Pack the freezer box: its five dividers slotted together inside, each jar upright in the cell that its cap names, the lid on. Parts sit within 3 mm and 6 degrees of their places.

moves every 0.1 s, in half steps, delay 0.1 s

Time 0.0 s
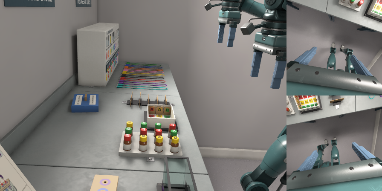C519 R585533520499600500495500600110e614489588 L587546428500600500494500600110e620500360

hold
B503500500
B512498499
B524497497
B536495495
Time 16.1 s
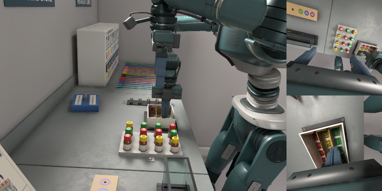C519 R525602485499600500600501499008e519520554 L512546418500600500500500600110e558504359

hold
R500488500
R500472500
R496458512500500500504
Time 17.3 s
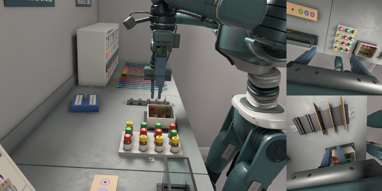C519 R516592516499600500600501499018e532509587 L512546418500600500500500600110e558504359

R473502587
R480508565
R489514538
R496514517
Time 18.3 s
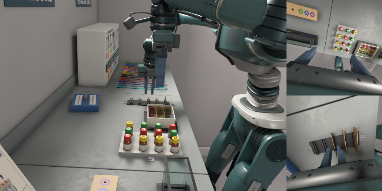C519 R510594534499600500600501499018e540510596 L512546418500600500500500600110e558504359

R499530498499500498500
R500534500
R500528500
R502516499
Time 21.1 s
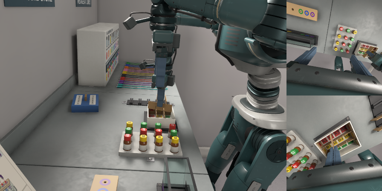C519 R520589479500600500527500596000e518510550 L512546418500600500500500600110e558504359

R503500486
R500500496
R499500498500500500500
R500500500
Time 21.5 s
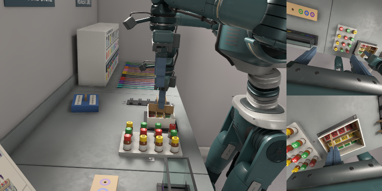C519 R521589477500600500522500597000e518510548 L512546418500600500500500600110e558504359

hold
hold
hold
R503510501
R503520501500498500500
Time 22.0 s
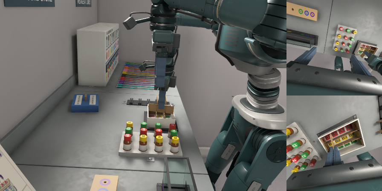C519 R521590477500600500522500597000e518511548 L512546418500600500500500600110e558504359

R503516501500492500500
R500508500500484500500
R500506500500478500500
R500508500500474500500
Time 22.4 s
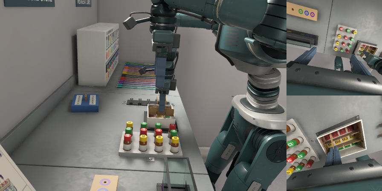C519 R521592477500600500512500599000e518512547 L512546418500600500500500600110e558504359

R500512500500480500500
R500516500500488500500
R500524500
R502532499
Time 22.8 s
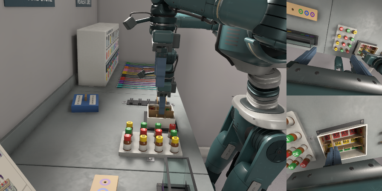C519 R521596477500600500501500600000e518514547 L512546418500600500500500600110e558504359

R500532500
R500528500
R500516500
hold
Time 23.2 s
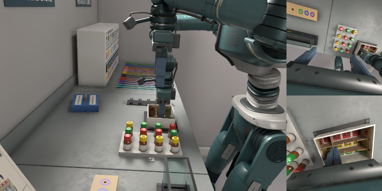C519 R521602477500600500501500600000e518518546 L512546418500600500500500600110e558504359

hold
R500502500500500500514
hold
hold
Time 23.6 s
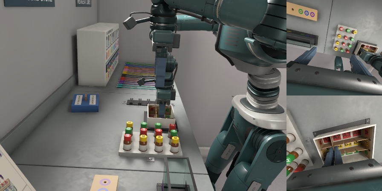C519 R521602477500600500501500600009e518518546 L512546418500600500500500600110e558504359

hold
R500488500
R500470500
R499456509500506500504
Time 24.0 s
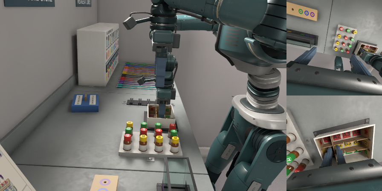C519 R521599477500600500501500600015e518516546 L512546418500600500500500600110e558504359

R499452526500520500500
R498464546500536500500e503470548
R499482565500552500500e510476565
R499496577499562498500
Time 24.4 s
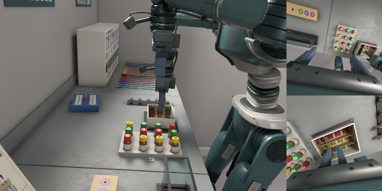C519 R521591486499600500527500596019e519510556 L512546418500600500500500600110e558503359

R499502582499566498500
R497502582502564499500
R499502582502564499500
R499502582502566499500
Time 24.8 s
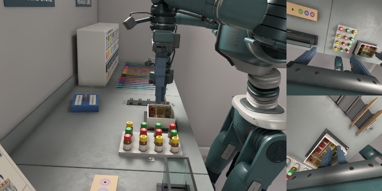C519 R521592502500600500565500576019e523510570 L512546418500600500500500600110e558504359

R499502582500566500500
R499500582500566500500
R498500580502564499500e547492568
R496502574502562499500
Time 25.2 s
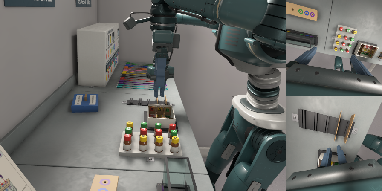C519 R521592522500600499595500530019e535509591 L512546418500600500500500600110e558504359

R499506565502556499500
R501510549502542499500
R501514530500522500500
R499514515
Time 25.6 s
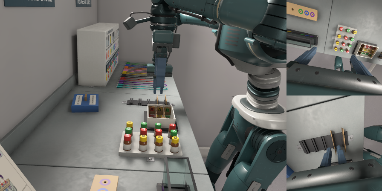C519 R521593532500600500600500499019e542510598 L512546418500600500500500600110e558504359

hold
hold
hold
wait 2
R499514498
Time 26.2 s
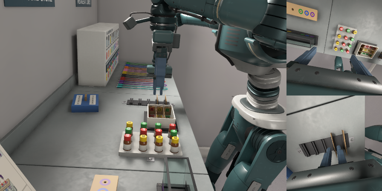C519 R520595534500600499600500499019e543511599 L512546418500600500500500600110e558504359

R499528498503500501500
R500532500
R500526500
R500514500
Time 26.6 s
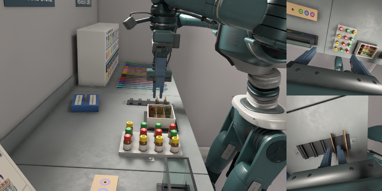C519 R520599533500600501600500499019e542513598 L512546418500600500500500600110e558504359

hold
R500500500
R500500500500500500482
hold
hold
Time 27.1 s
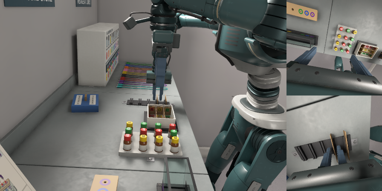C519 R520601533500600501600500499017e541514598 L512546418500600500500500600110e558504359

hold
hold
hold
hold
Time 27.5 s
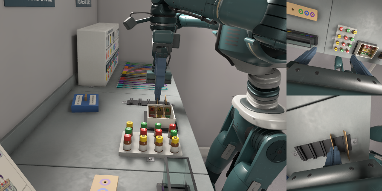C519 R520601533500600501600500499000e541514598 L512546418500600500500500600110e558504359

hold
R500480500
R499458498500498500500
R500440489500492500500e503466501
R499436475500482500500e489460487
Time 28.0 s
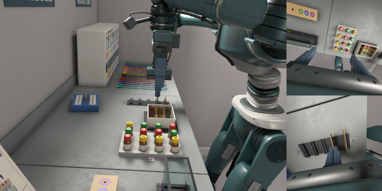C519 R520593533500600500600500501000e542510598 L512546418500600500500500600110e558504359

R500458451500462500500e471478468
R502484431499442498500e453494445
R502498422499434498500e447498434
R501502418498434501500e448498426
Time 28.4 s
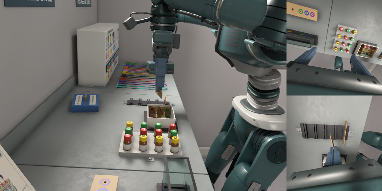C519 R520588521500600501595500533000e536507592 L512546418500600500500500600110e558504359

R502504416498434501500
R501504418500434500500
R501502418500434500500
R502502420498434501500
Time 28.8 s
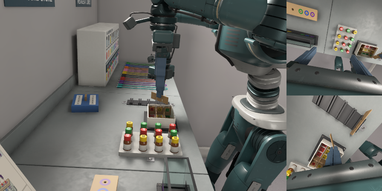C519 R521588501500600501562500578000e524507571 L512546418500600500500500600110e558504359

R503502424497440499500
R502502433499446498500
R500502451500460500500
R499502470498476501500
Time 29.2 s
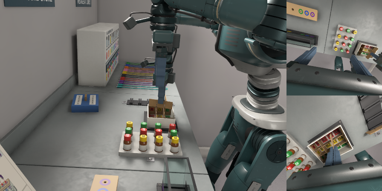C519 R521589488500600500529500596000e520509560 L512546418500600500500500600110e558504359

R499500487498490501500
hold
R500500500
R500500500500500500500
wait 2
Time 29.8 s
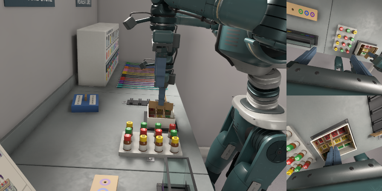C519 R521589485500600500522500598000e519509556 L512546418500600500500500600110e558504359

R502512499
R502520499500498500500
R501518502500492500500
R500510500501484502500
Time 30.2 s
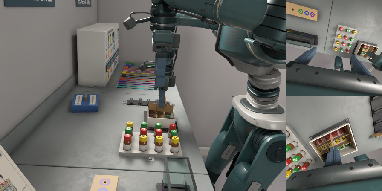C519 R521592485500600500519500598000e519511555 L512546418500600500500500600110e558504359

R500506500500478500500
R502506499500474500500
R501510502500480500500
R500516500500488500500
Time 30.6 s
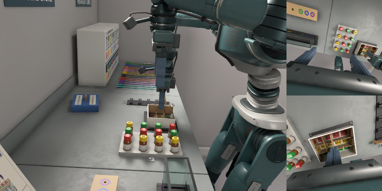C519 R522594485500600500503500600000e519512555 L512546418500600500500500600110e558504359

R500524500
R500532500
R500534500
R500528500
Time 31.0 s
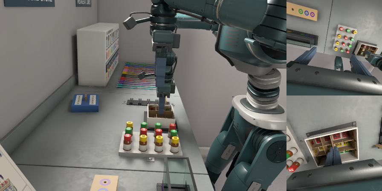C519 R521600485500600500501500600000e519516554 L512546418500600500500500600110e558504359

R500516500
hold
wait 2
R500500500
hold
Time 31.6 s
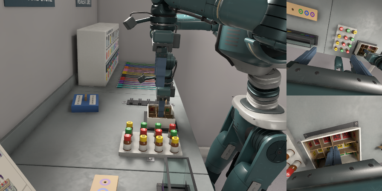C519 R522602485499600500501500600000e519517554 L512546418500600500500500600110e558504359

hold
hold
R500500500500500500513
hold
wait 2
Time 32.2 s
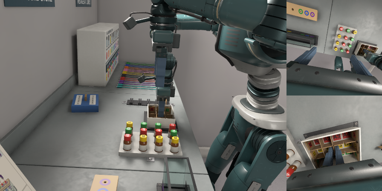C519 R522602485499600500501500600014e519517554 L512546418500600500500500600110e558504359

R500494500
R500476500
R500460506500504500505
R503454518500516500500
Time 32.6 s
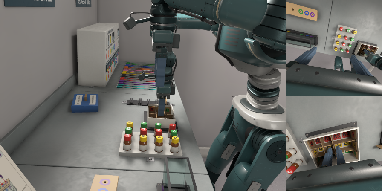C519 R522598485499600500501500600018e519515554 L512546418500600500500500600110e558504359

R505460536500532500500
R511478551499550498500
R512496564499560498500
R512502570502564499500
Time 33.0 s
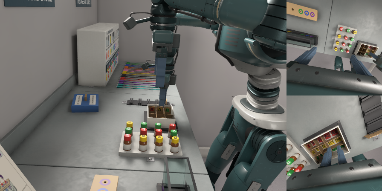C519 R523591494500600499530501595019e521510563 L512546418500600500500500600110e558504359

R514502570502566499500
R514502570500566500500
R514502570500564500500e535496564
R512502570502566499500
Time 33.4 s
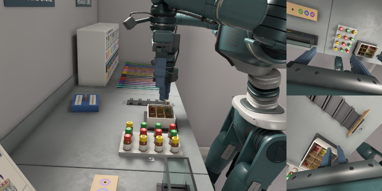C519 R527592511500600500576501565019e529510582 L512546418500600500500500600110e558504359

R512500570502566499500
R512500570500564500500
R512502566500562500500
R511504558502558499500
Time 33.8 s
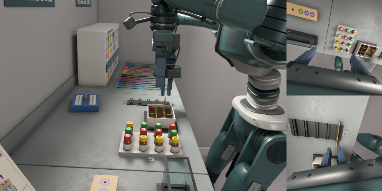C519 R529592527500600500598500522019e540511596 L512546418500600500500500600110e558504359

R508508544502546499500
R504512528500526500500
R503514514
R502508506500502500500
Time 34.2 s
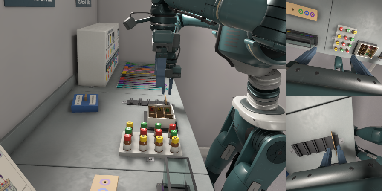C519 R530594533500600500600500499019e546513602 L512546418500600500500500600110e558504359

hold
hold
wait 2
R499516498e490498491
R499530498e490508491
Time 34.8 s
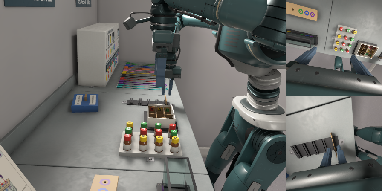C519 R530594534500600500600500499019e546513602 L512546418500600500500500600110e558504359

R500530500
R500524500
R500514500
hold
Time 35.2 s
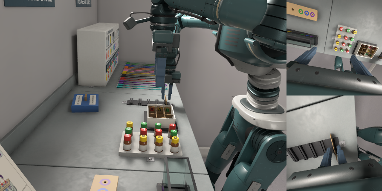C519 R530601533500600500600500499019e545516601 L512546418500600500500500600110e558504359

hold
R500500500500500500482
hold
hold
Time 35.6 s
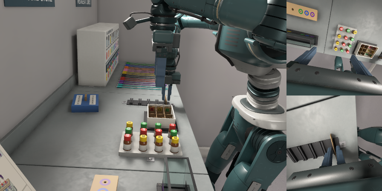C519 R530601533500600500600500499009e545516601 L512546418500600500500500600110e558504359

hold
hold
hold
R500480500
R499458498500498500500
